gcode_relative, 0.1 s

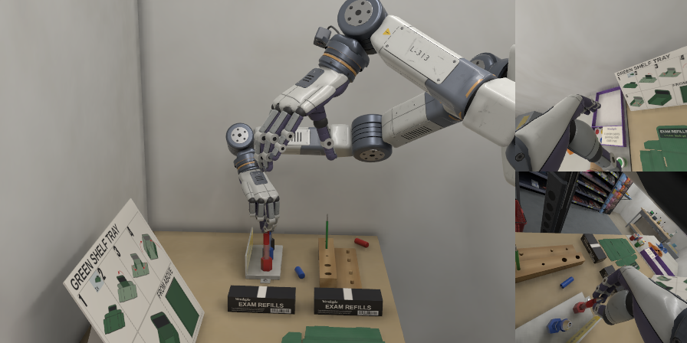R 433 -554 127, 0 -1 -100, -9 100 -1, 5, tips 14 35 124, 24 55 126, 6 55 125, -10 40 63, -21 39 57. L 626 -8 451, 0 0 -100, -100 0 0, 96, tips 15 12 123, 21 -106 124, 4 -106 125, -13 -107 122, -28 -104 102. Base. Camera 1090 915 718, -38 -88 -27, -92 40 0

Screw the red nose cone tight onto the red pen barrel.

T1 G91 G1 X0.4 Y0.1 Z0.0 A-0.2 B0.1 C-12.0 S0.0
T1 M100 (thumb) 0.4 1.0 -0.9
T1 M100 (index) -1.4 -1.3 -0.8
T1 M100 (middle) 0.1 -0.9 -0.8
